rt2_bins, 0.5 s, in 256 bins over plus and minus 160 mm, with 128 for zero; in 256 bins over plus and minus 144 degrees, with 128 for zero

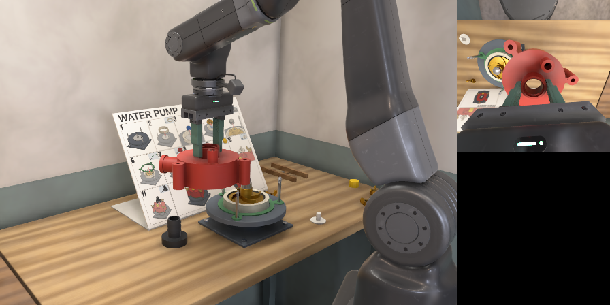R 496 -154 221, 0 1 -100, 28 96 1, 49. Base. Camera 37 651 484, 43 -86 -28, -89 -46 1

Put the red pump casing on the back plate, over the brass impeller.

0 100 50 120 128 128 148 165 128 128 128
